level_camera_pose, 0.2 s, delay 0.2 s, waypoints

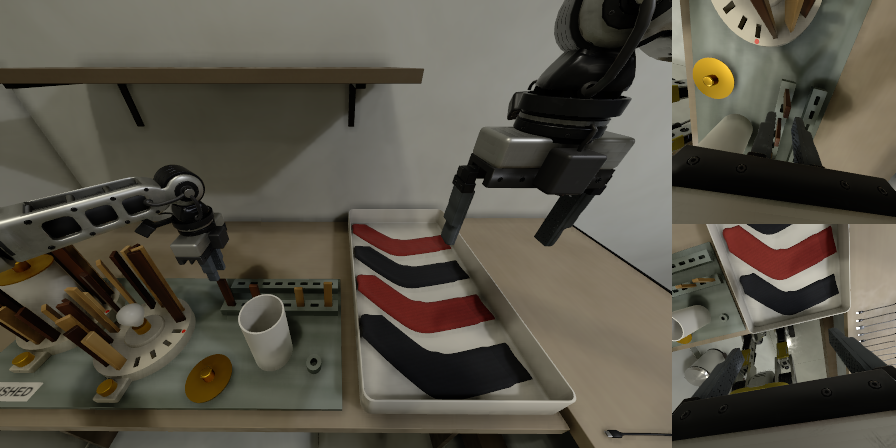R 203 172 221, 0 100 0, 100 0 -2, 110. L -270 378 351, 0 100 -1, 0 1 100, 22. Base. Camera 547, 0 58 82, 100 0 0
R551543305500600500600500498110 L433594338500600499500501600022 B500500500

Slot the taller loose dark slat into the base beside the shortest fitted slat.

L433597339500600500501500600022
